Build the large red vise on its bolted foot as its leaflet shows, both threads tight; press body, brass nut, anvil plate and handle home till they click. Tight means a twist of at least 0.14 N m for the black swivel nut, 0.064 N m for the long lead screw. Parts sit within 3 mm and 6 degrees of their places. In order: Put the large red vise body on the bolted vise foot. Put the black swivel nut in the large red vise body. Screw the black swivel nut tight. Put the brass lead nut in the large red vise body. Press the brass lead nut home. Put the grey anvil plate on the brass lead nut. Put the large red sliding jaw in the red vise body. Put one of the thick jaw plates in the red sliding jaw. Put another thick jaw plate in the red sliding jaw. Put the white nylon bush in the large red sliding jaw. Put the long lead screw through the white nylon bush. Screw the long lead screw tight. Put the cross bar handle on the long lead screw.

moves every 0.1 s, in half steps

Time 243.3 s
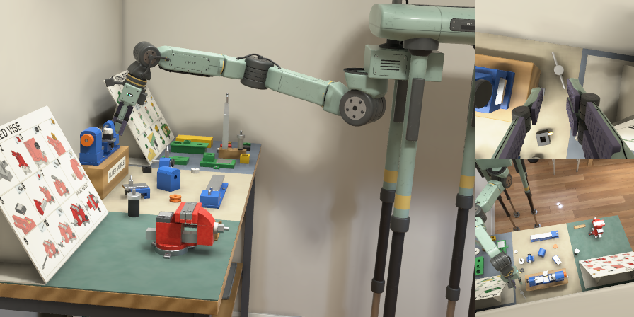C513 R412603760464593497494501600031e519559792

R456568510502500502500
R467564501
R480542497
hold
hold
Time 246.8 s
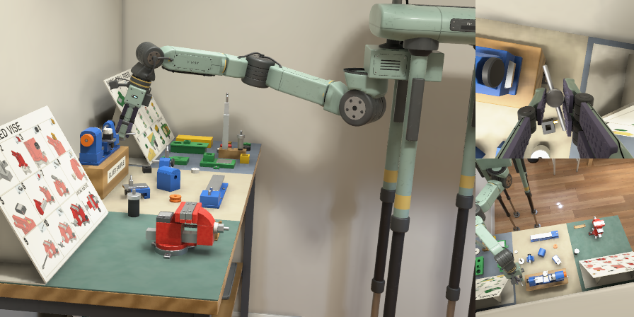C513 R421602755467594499494499600021e520558793

R606474439499492508500
R601486430502486514500e548488560
R599492422503480521500e545492551
R594498415504476525500
R586502410504474525500
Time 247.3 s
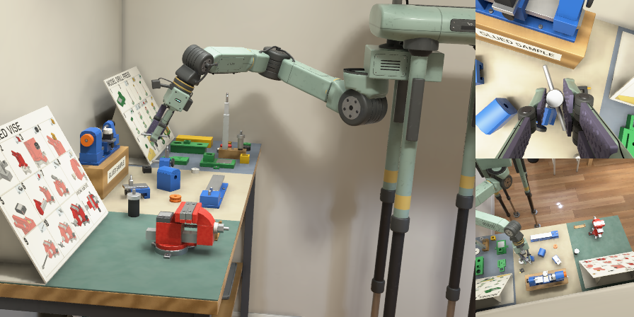C513 R447599735451587495479493597021e533553808

R579506403503474521500
R576510398504474517500
R570514395502474510500
R567516393501472506500
R561518392502472502500
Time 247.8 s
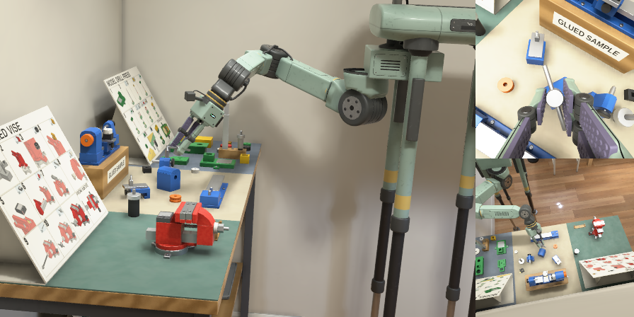C513 R467603708443581484457487589021e530551805

R557518389502472500500
R555520387500472500500
R551522386500472500500
R550522384502472502500
R550520382502474502500
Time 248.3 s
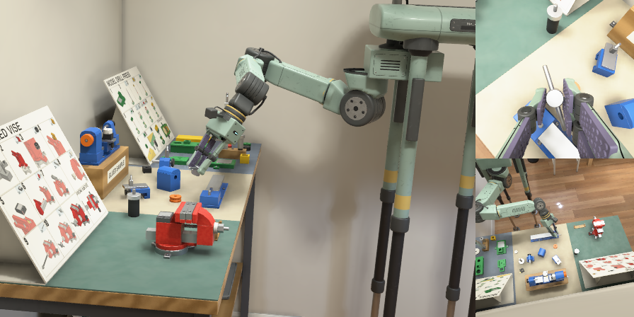C513 R481608677448580472436485575021e518552787

R547520386499474504500
R545522385501474506500
R545522387502476510500
R546520383506478517500
R545518385508482527500
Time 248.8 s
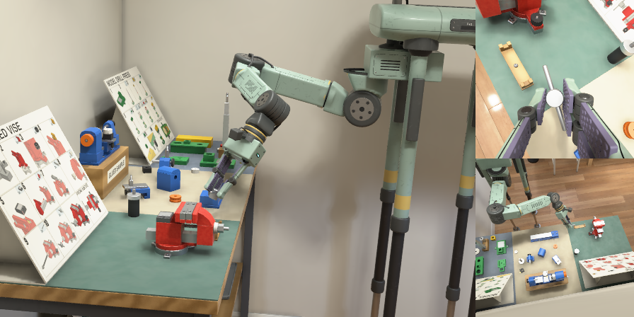C513 R493614646447576464423475559021e509555760

R543516389512486538500
R540516395515492549500
R534512406514496553500
R532508418516498555500
R530506424516500555500
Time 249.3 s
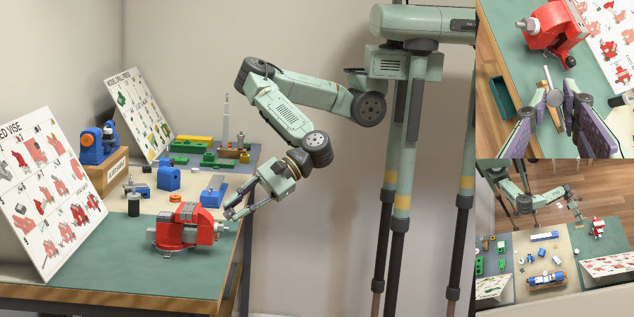C513 R503618622422554468438439549021e514554719

R527504429516504555500
R526504431516504555500
R526504435516506555500
R524504437518506555500
R522504436518506553500
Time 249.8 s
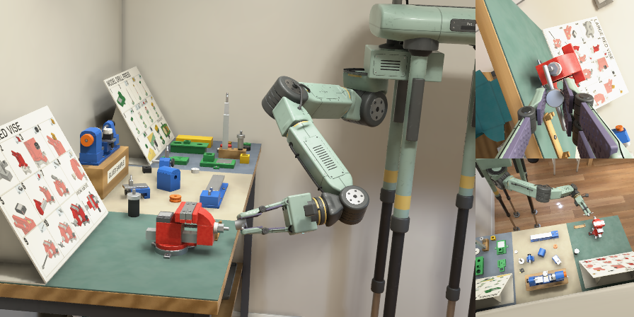C513 R511619602403509478483409538021e533563686

R513502441517506547500
R490500456511504532500
R472500472508500517500
R473500488
R486500498502500500500
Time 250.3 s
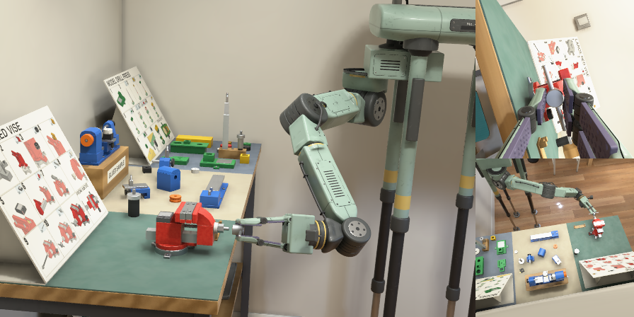C513 R508620593403490479503405531021e545572675

hold
hold
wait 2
R498500502
R495500503
R495500505
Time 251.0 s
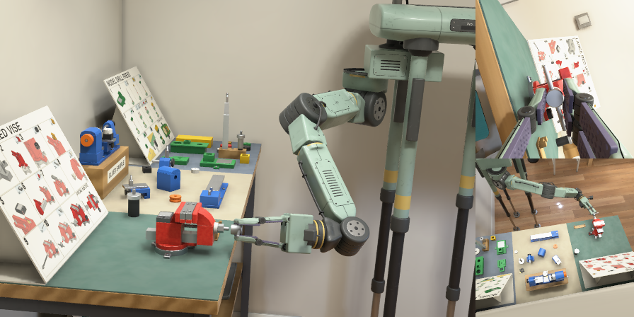C513 R508620594403491480503405531021e544572675

hold
R496500501
R492500501
R490500501
R490500501
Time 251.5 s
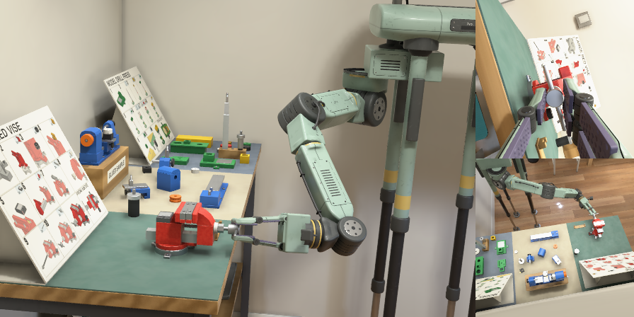C513 R506620594403491480503405531021e544572676

R490500501
R490500501
R492498501
hold
hold
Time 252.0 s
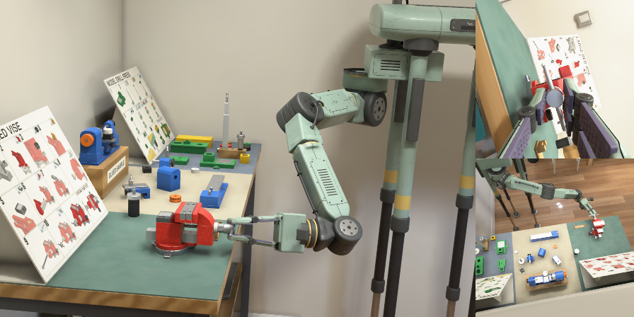C513 R504620595403491480503405531021e543572676

R490500501
R484500500
R484500500
hold
hold
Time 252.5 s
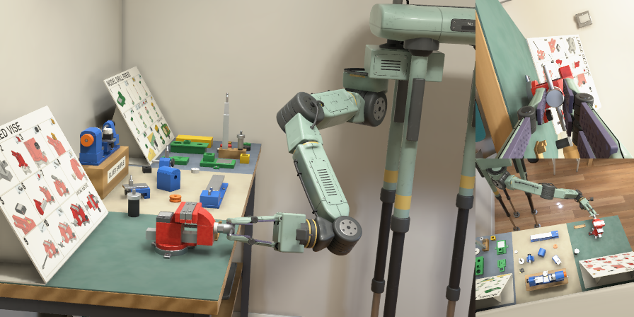C513 R504620594403491480503405531021e543572676

R492500499
R498500500500500500514
R500500500
hold
hold
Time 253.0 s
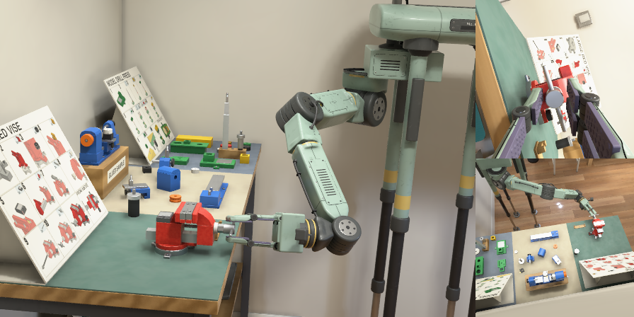C513 R503620595403490480503405531034e542572676

R504502501
R520502503
R541502508500500500525
R557494511
R563486513e518480489
